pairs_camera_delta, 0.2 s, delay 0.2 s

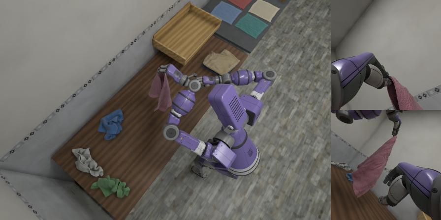R 240 -182 1511, -72 31 62, -69 -27 -67, 40, tips 15 19 124, 21 74 125, 4 75 125, -12 75 122. L -26 -238 1159, -78 -17 61, 43 57 70, 0, tips 16 -38 125, 21 -49 125, 6 -45 124, -12 -47 122. Base. Camera 1583, 2 -41 -91

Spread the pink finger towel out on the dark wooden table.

R: thumb thumb_x=+0 thumb_y=+0 thumb_z=+0 | L: position x=+0 y=+0 z=+0 grip=+1 thumb thumb_x=+3 thumb_y=-33 thumb_z=-16 index index_x=-2 index_y=+20 index_z=-9 middle middle_x=-1 middle_y=+6 middle_z=-3 ring ring_x=+0 ring_y=+0 ring_z=+0 | base forward=+0 left=+0 turn_left=+0.0
